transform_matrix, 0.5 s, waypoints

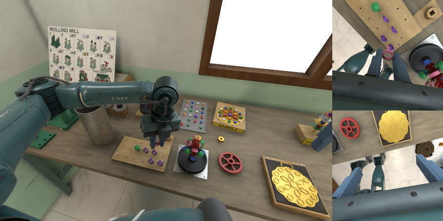R 377 -299 286, 0 0 -100, 0 -100 0, 110. L 388 133 136, -7 13 -99, 60 -79 -14, 22. Base. Head 16 41. Camera 110 23 546, 72 20 -66, 27 -96 0
right matrix: 1.000 -0.002 0.001 0.377 -0.002 -1.000 -0.002 -0.299 0.001 0.002 -1.000 0.286; gripper: 0.110
left matrix: 0.799 0.597 -0.071 0.388 0.601 -0.789 0.127 0.133 0.020 -0.144 -0.989 0.136; gripper: 0.022
base: 0.000 0.000 0.000
head: 0.276 0.721

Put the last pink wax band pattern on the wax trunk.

right matrix: 1.000 -0.002 0.001 0.377 -0.002 -1.000 -0.001 -0.299 0.001 0.001 -1.000 0.286
left matrix: 0.364 0.931 0.015 0.414 0.882 -0.350 0.316 -0.004 0.299 -0.102 -0.949 0.165; gripper: 0.021
